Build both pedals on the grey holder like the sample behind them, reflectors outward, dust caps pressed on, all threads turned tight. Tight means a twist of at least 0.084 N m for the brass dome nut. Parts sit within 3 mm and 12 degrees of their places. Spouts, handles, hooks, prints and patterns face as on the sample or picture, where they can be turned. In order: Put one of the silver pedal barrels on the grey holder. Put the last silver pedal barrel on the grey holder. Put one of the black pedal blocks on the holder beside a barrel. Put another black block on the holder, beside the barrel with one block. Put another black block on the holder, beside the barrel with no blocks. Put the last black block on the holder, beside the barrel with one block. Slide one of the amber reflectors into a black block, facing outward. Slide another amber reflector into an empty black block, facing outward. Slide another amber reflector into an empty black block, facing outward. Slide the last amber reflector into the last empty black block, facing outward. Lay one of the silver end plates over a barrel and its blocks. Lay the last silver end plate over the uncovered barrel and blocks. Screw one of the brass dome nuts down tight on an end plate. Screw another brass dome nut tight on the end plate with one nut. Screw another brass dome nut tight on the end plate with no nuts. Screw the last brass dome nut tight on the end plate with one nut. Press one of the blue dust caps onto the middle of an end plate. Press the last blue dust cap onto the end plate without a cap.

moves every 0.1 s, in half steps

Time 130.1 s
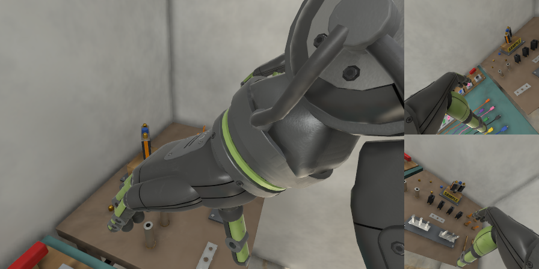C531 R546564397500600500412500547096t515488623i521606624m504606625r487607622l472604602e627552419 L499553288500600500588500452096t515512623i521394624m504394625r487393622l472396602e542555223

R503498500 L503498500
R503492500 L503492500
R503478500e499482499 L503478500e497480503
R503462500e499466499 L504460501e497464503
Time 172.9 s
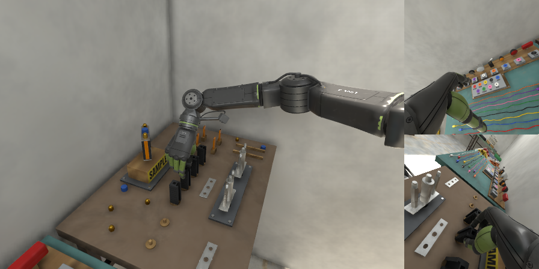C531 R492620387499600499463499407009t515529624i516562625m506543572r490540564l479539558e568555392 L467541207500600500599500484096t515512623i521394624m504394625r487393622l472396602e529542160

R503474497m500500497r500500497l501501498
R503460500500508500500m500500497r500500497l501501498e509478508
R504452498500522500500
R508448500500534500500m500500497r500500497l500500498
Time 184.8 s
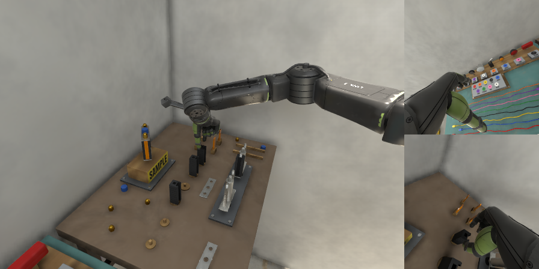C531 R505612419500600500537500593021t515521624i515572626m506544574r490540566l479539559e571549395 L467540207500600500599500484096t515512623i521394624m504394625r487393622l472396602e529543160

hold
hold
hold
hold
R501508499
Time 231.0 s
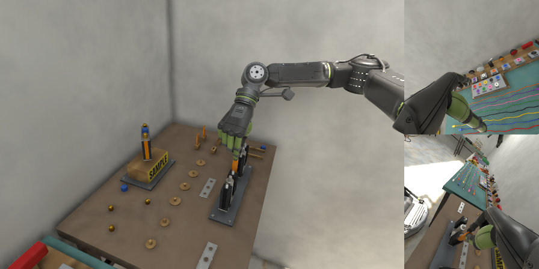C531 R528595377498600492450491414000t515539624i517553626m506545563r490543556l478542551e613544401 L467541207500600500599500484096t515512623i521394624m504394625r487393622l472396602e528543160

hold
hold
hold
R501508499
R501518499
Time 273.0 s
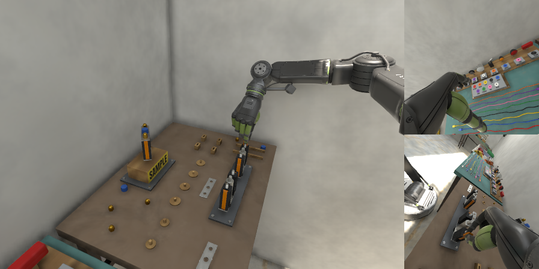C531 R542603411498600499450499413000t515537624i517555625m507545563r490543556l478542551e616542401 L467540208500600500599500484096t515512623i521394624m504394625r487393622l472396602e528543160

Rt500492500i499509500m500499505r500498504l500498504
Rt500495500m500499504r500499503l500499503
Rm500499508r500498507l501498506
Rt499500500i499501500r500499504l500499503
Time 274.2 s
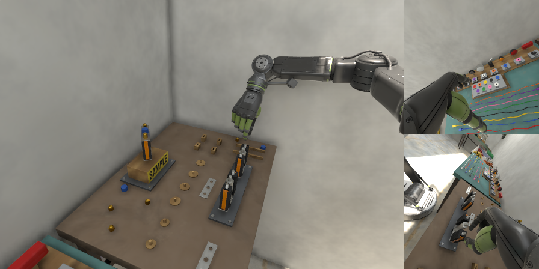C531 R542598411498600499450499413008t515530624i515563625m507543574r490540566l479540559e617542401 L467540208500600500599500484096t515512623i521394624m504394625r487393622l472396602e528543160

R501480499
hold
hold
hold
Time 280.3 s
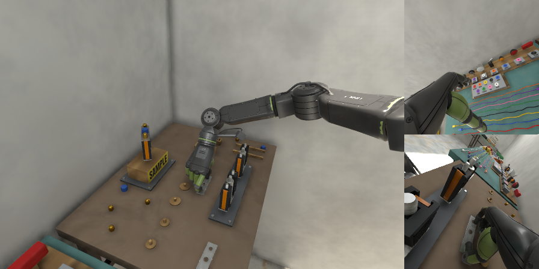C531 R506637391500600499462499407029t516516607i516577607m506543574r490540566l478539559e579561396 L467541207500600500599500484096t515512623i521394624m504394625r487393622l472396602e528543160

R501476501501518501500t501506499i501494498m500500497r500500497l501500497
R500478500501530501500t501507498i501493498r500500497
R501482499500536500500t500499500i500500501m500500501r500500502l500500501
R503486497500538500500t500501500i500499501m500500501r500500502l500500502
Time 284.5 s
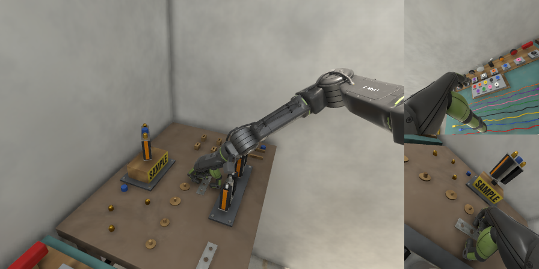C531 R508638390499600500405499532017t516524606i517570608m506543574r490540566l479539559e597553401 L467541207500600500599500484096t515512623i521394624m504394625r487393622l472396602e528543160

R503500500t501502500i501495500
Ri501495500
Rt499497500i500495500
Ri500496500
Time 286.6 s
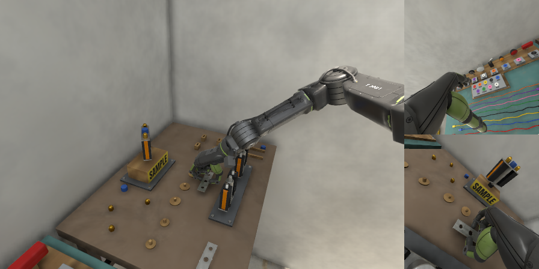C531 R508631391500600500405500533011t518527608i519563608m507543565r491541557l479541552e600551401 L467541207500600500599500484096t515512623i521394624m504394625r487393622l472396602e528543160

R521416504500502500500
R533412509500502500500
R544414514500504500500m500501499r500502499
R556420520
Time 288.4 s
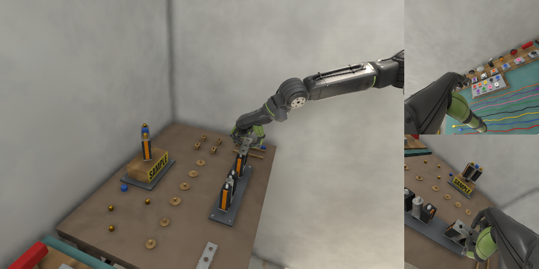C531 R539605402499600500407499537012t518527608i519563608m506545563r490543556l478541551e637536394 L467541207500600500599500484096t515512623i521394624m504394625r487393622l472396602e528543160

R494498503494500497500t498506495
R493500504493500499500
R494504503
R500506500
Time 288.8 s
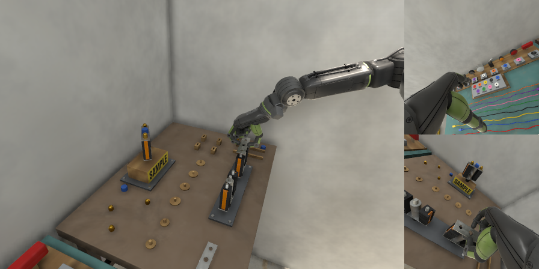C531 R538606403500600496407502536012t517527608i519563609m506545563r490543556l478541551e635537395 L467541207500600500599500484096t515512623i521394624m504394625r487393622l472396602e528543160

R503508497
R504508498
R501510499
R501510499
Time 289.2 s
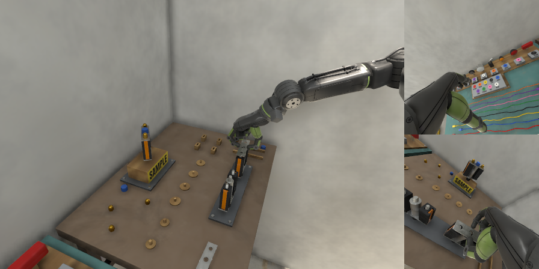C531 R538608403500600496407502537012t517527608i519563609m506545563r490543556l478541551e634537395 L467541207500600500599500484096t515512623i521394624m504394625r487393622l472396602e528543160

R501508499
R501508499
R501510499
R501496499
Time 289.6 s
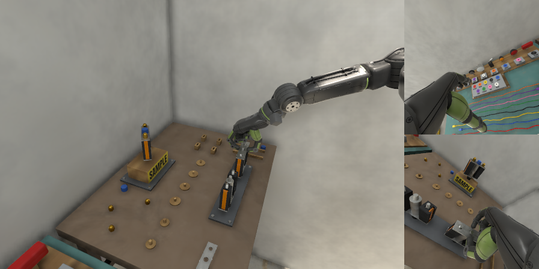C531 R538610403500600497407502537012t517527608i519563609m506545563r490543556l478541551e633537396 L467541207500600500599500484096t515512623i521394624m504394625r487393622l472396602e528543160

hold
hold
hold
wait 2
R501498499
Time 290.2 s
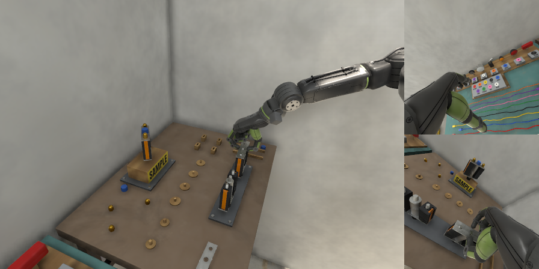C531 R538609403500600496407502537012t517527608i519563609m506545563r490543556l478541551e634537396 L467541207500600500599500484096t515512623i521394624m504394625r487393622l472396602e528543160

R501502499
R503506497
R503510497
R503508497
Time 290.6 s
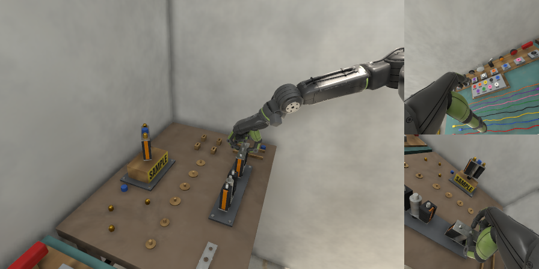C531 R538611403500600496407502537012t517527608i519563609m506545563r490543556l478541551e633537396 L467541207500600500599500484096t515512623i521394624m504394625r487393622l472396602e528543160

hold
hold
R501500499
Rt499503499i500494498
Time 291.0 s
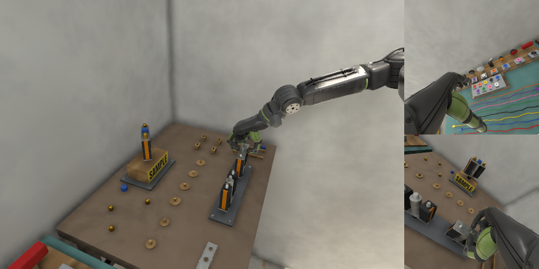C531 R538611403500600496407501537012t517527608i519563608m506545563r490543556l478541551e633537396 L467541207500600500599500484096t515512623i521394624m504394625r487393622l472396602e528543160

Rt500501500i500499500
Rt500498500i500502500
Rt500495501i500504500
Rt499491500i499511499m500499502r500499502l500499502
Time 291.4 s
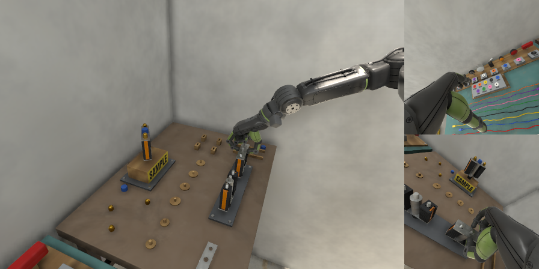C531 R538611403500600496407502537015t517525608i518565609m506545563r490543556l478541551e633537396 L467541207500600500599500484096t515512623i521394624m504394625r487393622l472396602e528543160

Rt500495499i499509499m500499506r500497503
Ri499505499m500498507r500498506l500498505
Rt500501499m500499507r500499504l500499503
Rm500500506r500500503
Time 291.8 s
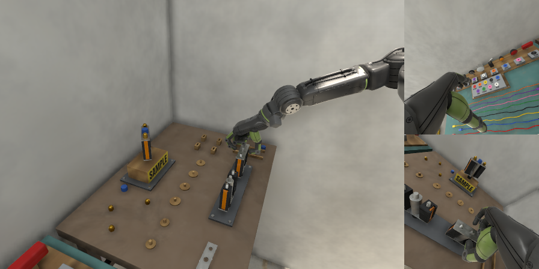C531 R538611403500600496407502537023t517520607i517573607m506543570r490540561l478539556e633537396 L467541207500600500599500484096t515512623i521394624m504394625r487393622l472396602e528543160

R501498499r500500502l501500502
Rr500500502
Rr500500502
R501490499r500500502l500500502
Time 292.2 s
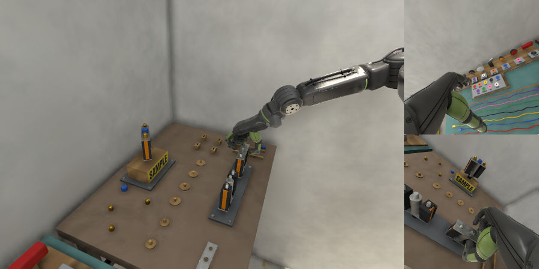C531 R538611403500600496407502537023t516520607i517573607m506544574r490540564l479539557e633537396 L467541207500600500599500484096t515512623i521394624m504394625r487393622l472396602e528543160

R501474499r500500502
R498462487
R489460465
R476468441500502500500
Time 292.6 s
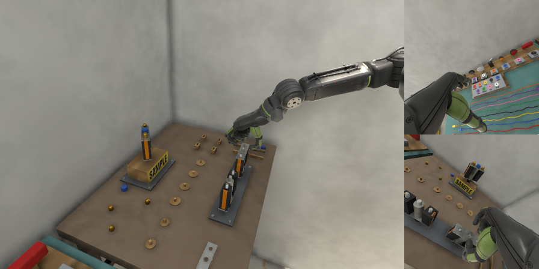C531 R537605400500600496407502537023t516520607i517573607m506544574r490540566l478539559e634537395 L467540207500600500599500484096t515512623i521394624m504394625r487393622l472396602e528543160

R468482420
R464494410
R462500406501502501500
R462506406
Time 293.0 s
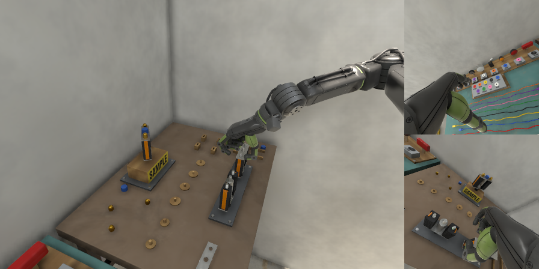C531 R529603382500600497407501538023t516520607i517573607m506544574r490540566l478539559e624540399 L467541207500600500599500484096t515512623i521394624m504394625r487393622l472396602e528543160

R462510406
R464514408501500499500
R464516408
R465520409501502501500
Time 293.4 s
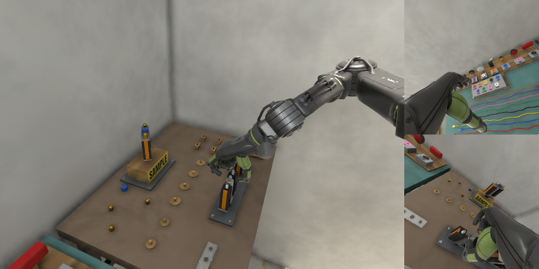C531 R521606362500600498408501538023t516520607i517573607m506544574r490540566l478539559e604547402 L467541207500600500599500484096t515512623i521394624m504394625r487393622l472396602e528543160

R465526409e388534490
R466530410
R467534413503500500500
R470542419
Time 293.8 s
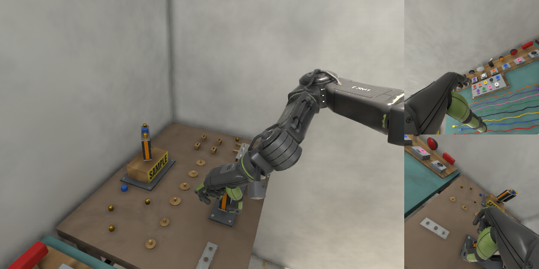C531 R514613343500600499408500539023t516520607i517573607m506544574r490540566l478539559e580555397 L467541207500600500599500484096t515512623i521394624m504394625r487393622l472396602e528543160

R471550423500502500500
R476556436500502500500e427544455
R483558454e449538463
R492554473501500501500e474534475
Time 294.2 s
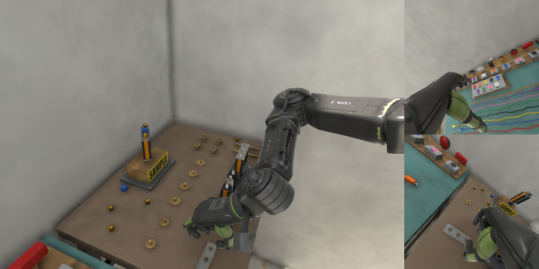C531 R508625329500600500408500540023t516520607i517573607m506544574r490540566l478539559e564565388 L467541207500600500599500484096t515512623i521394624m504394625r487393622l472396602e529543160

R500544489e490526485
R501528499e497514492
R501512501
hold
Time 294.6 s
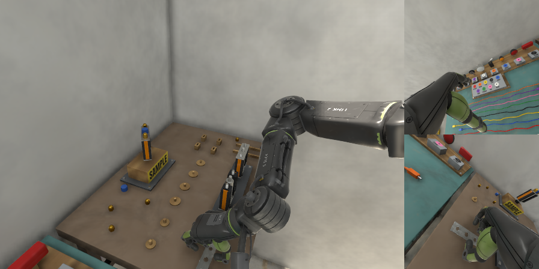C531 R508632327499600500408499540023t516520607i517573607m506544574r490540566l478539559e563568386 L467540207500600500599500484096t515512623i521394624m504394625r487393622l472396602e528543160

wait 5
R501498501
hold
hold
R503510503
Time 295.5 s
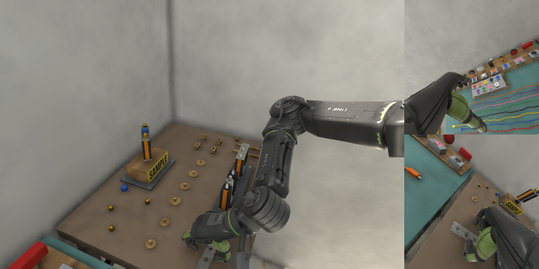C531 R508632327499600500408499540023t516520607i517573607m506544574r490540566l478539559e563568386 L467541207500600500599500484096t515512623i521394624m504394625r487393622l472396602e528543160

R503524503
R501528501
R500520500
R503510500
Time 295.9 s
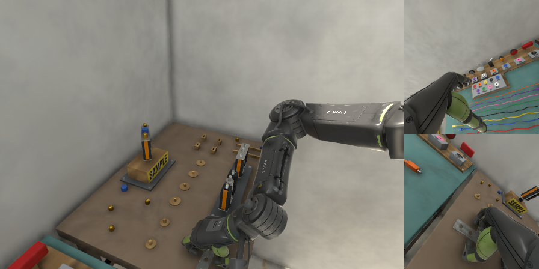C531 R508637328500600500408500540023t516520607i517573607m506544574r490540566l478539559e564571386 L467541207500600500599500484096t515512623i521394624m504394625r487393622l472396602e528543160

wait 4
R501500501
R501502501
hold
hold
Ri499500501
Rt500501500
hold
hold
Rt501505500i501495501
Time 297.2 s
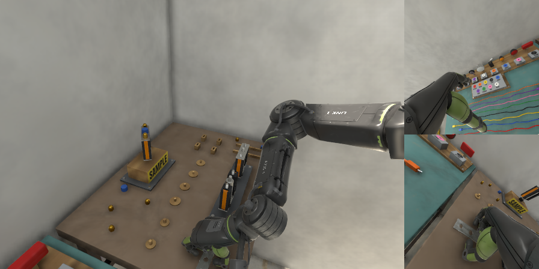C531 R508637328499600500408499540022t516521606i517572607m506544574r490540566l478539559e564571386 L467541207500600500599500484096t515512623i521394624m504394625r487393622l472396602e528543160

R503502500499500499500
hold
R503500500t500502500i500495500
Ri500495500
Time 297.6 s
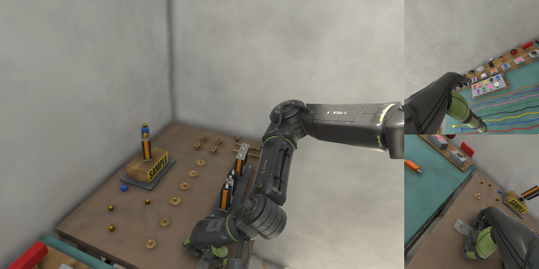C531 R507637328500600499408500540014t517526607i518567607m506544574r490540566l478539559e564571386 L467541207500600500599500484096t515512623i521394624m504394625r487393622l472396602e528543160

Rt500502500i500495500
Rt500503500i500495501
R503502500t500500499i500499500
Rt501503498i501497498m500500499r500500499
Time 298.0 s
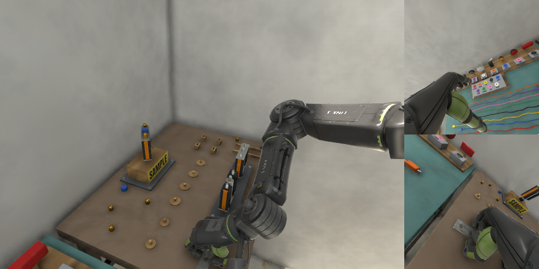C531 R507637328500600499408500540012t517526607i518563608m507544574r490540566l478539559e564571386 L467541207500600500599500484096t515512623i521394624m504394625r487393622l472396602e528543160

R504502501t501504498i501496498m500500497r500500497l501500498
R503500500t501505498i501495498
Rt500505498i501493498m500500497r500500497l501500497
Rt499505498m500500497r500500497
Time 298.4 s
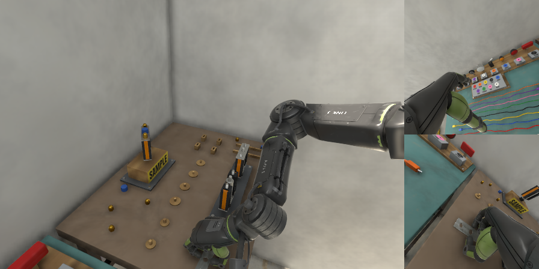C531 R508637328500600499408500540011t518528607i518564608m507544570r490540562l479539556e564571386 L467541207500600500599500484096t515512623i521394624m504394625r487393622l472396602e528543160

Rt499506497i501492497m500500497l500500498
Rt499507497i501491496m500500497r500500497l500500498
R501492501
R501478501t500508496i502490496m500500497r500501498l500501498
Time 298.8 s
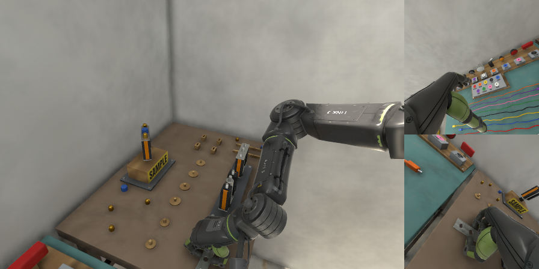C531 R508637328500600499408500540011t517528607i518564608m507544567r490540559l479539554e564571386 L467541207500600500599500484096t515512623i521394624m504394625r487393622l472396602e528543160

R503458503
R506440506i502490495m500501497r499501498l500501498
R509424517500498500500
R512412531
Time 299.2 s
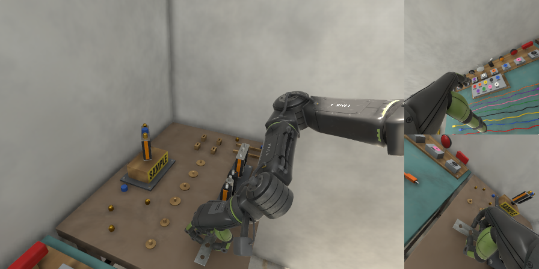C531 R509623330500600500408500539011t517528607i518564608m507545563r490541557l478541552e566566389 L467541207500600500599500484096t515512623i521394624m504394625r487393622l472396602e528543160

R521410548t500509496r500501499l500501499e545440540
R527418562500498500500
R532430574
R538442582
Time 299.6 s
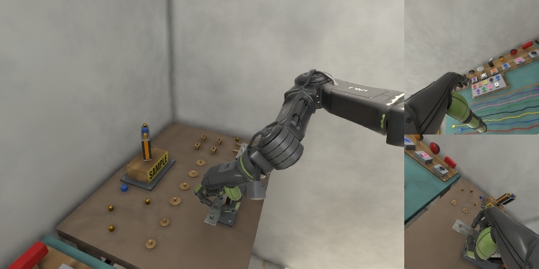C531 R514607344500600500408500538011t517528607i518564608m507545563r490542556l478542551e579554397 L467541207500600500599500484096t515512623i521394624m504394625r487393622l472396602e528543160

R539454589
R539466592500498500500
R538482585
R532496574
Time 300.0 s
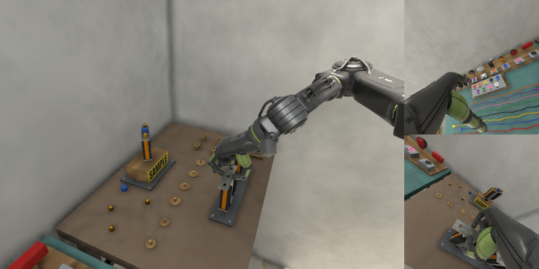C531 R522601363500600499407500537011t517528607i518564608m507545563r490542556l478542551e604546402 L467540207500600500599500484096t515512623i521394624m504394625r487393622l472396602e528543160

R524510553
R514520529
R506518511
R503508503
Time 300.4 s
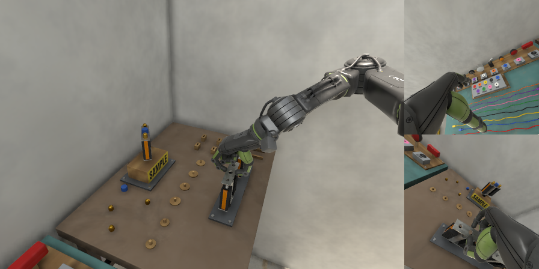C531 R524605369500600499407500537011t517528607i518564608m507545563r490542556l478542551e612544401 L467541207500600500599500484096t515512623i521394624m504394625r487393622l472396602e528543160

hold
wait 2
R501498499
hold
hold
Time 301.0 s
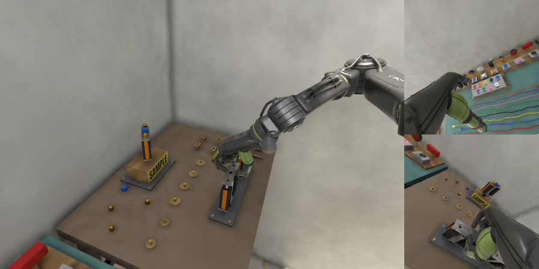C531 R524605369500600500407500538011t517528607i518564608m507545563r490542556l478542551e612544401 L467541207500600500599500484096t515512623i521394624m504394625r487393622l472396602e528543160

hold
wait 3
R500498497
hold
hold
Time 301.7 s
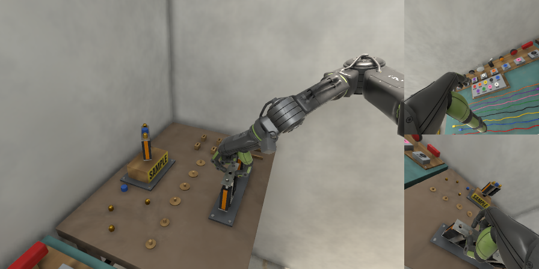C531 R524605369500600500407500538011t517528607i518564608m507545563r490542556l478542551e611544401 L467541207500600500599500484096t515512623i521394624m504394625r487393622l472396602e528543160

R503496500
R504498498499500501500
R504500498487498505500
R504504498479498508500
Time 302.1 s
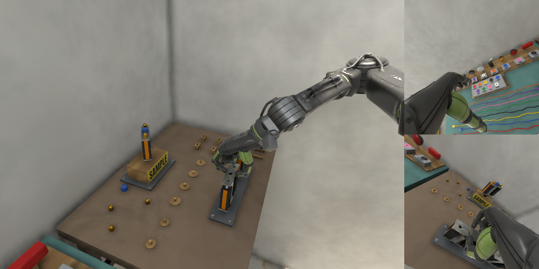C531 R524605368498600493407500537011t517528607i518564608m507545563r490542556l478542551e613543401 L467541207500600500599500484096t515512623i521394624m504394625r487393622l472396602e528543160

R503506500483500506500
R503508500
R501510499
R501510499
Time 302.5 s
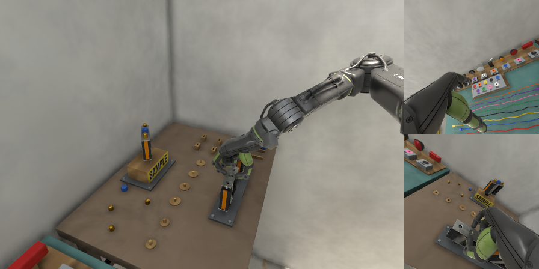C531 R524608368496599488407501537011t517528607i518564608m507545563r490542556l478542551e616543401 L467541207500600500599500484096t515512623i521394624m504394625r487393622l472396602e528543160

R501510499
R503510500
R503508497
R503508497
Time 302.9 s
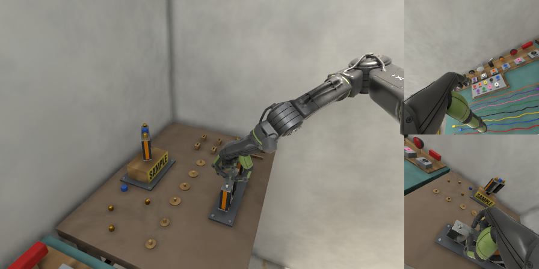C531 R524610368496599488407501537011t517528607i518564608m507545563r490542556l478542551e615543401 L467541207500600500599500484096t515512623i521394624m504394625r487393622l472396602e528543160

R501508499
hold
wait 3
Rt501505498i501495498
Rt501500500i500499500
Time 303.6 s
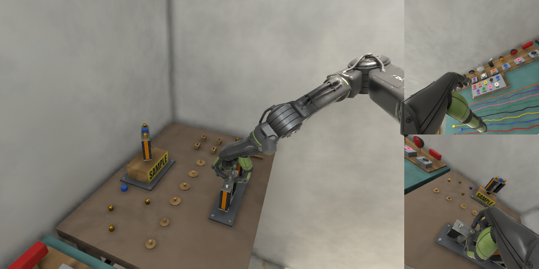C531 R524611368496599488407501537011t517528607i518564608m507545563r490542556l478542551e615543401 L467541207500600500599500484096t515512623i521394624m504394625r487393622l472396602e528543160

Rt500498500i500502500
Rt499495500i499505500
Rt499492500i499510500m500499503r500499502l500499501
Rt499495500i499507500m500499506r500500504l500500503
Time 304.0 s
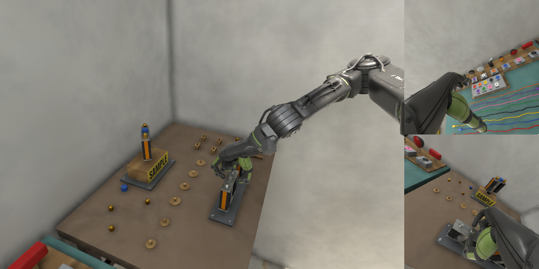C531 R524611368496599488407501537019t517523607i517569608m507544564r490542557l478541551e615543401 L467541207500600500599500484096t515512623i521394624m504394625r487393622l472396602e528543160

Rt500498499m500499507r500499503l500499503
Rm500500506r500499506l501497504
Rm500500505r500499505l501498504
Rr500500504l501499503
